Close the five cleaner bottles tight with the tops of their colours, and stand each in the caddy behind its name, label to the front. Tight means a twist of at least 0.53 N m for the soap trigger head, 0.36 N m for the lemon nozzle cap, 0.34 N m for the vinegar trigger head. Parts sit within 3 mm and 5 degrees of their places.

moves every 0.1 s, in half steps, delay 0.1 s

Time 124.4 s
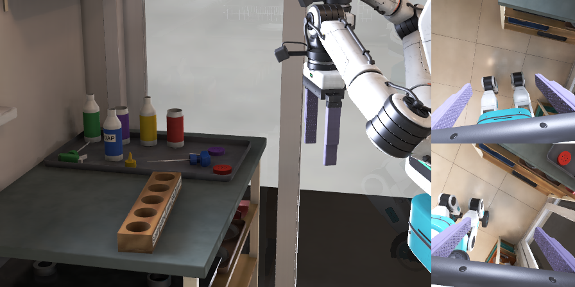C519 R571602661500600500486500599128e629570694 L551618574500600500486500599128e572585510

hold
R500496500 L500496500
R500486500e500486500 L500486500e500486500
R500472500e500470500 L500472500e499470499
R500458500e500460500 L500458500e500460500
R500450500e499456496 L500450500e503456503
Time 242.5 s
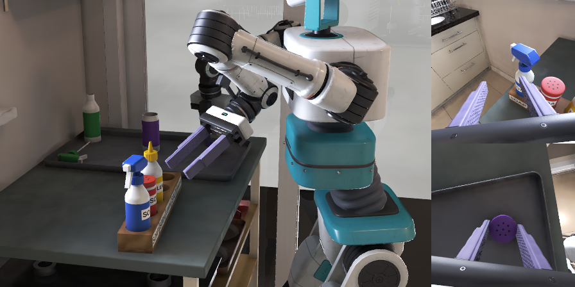C519 R497670752508599514587500451053e556592779 L477634592430553452443499582065e497558568

R422426509494428500500e463482496
R403438513493410501500e449474492 Le498498504
R392442515494400503500
R389442515498398504500
R393444514503398506500
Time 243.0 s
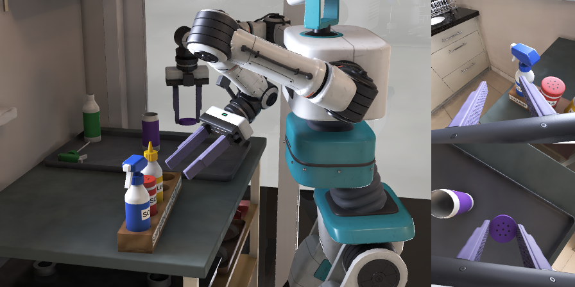C519 R471652756497599510594500533054e543586776 L477634592430553452443499582065e497557569

R395446512504400507500
R402458511507406507500
R415476510508420506500e453482478
R449498509507452505500e475490488
R481514503503482503500e494500497
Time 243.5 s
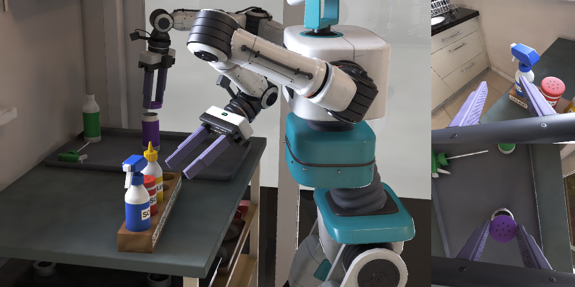C519 R447643759486599507546500589053e530581771 L477634592430553452443499582065e497557569

R499514501
hold
hold
hold
R500502500
R500506500
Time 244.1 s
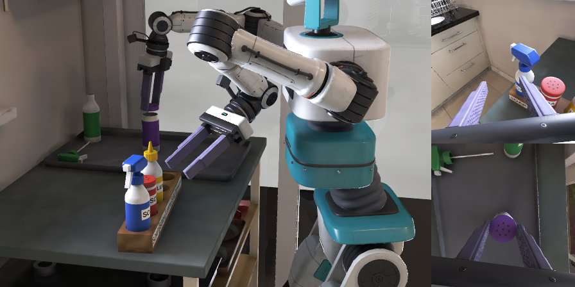C519 R447645759485599507544500590053e530582771 L477634592430553452443499582065e497557568

R500510500
R500512500
R500512500
R499512501
R499510501
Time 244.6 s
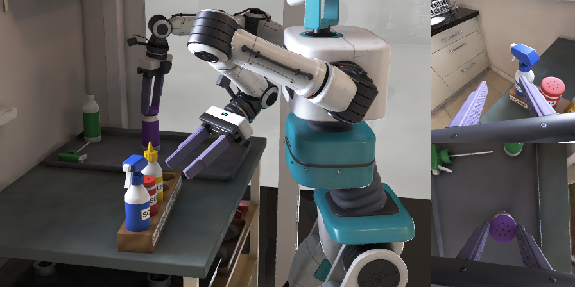C519 R447648759485599507544500590053e530582771 L477634592430553452443499582065e497557568

R500510500
R500510500
R500512500
R500510500
hold
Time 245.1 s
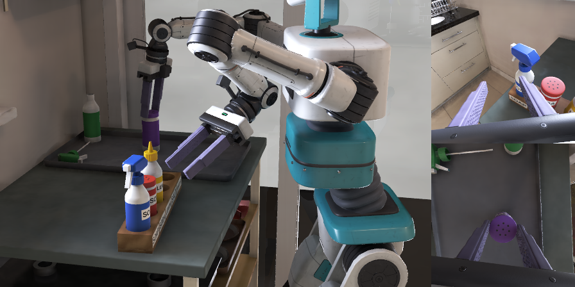C519 R447650759485599507544500590053e530583771 L477634592430553452443499582065e497557568

hold
R500510500
R500518500
R501520501
R501526501
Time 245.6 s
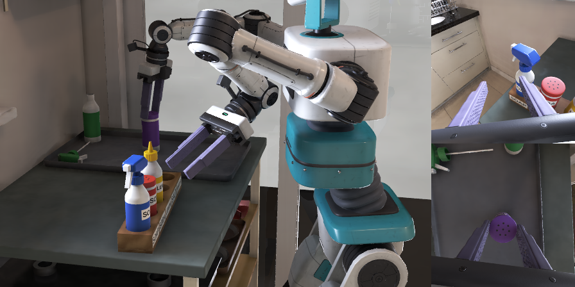C519 R447651759484598508544500590053e530584772 L477634592430553452443499582065e497557568

hold
hold
R501514501
R501504501
R501502501
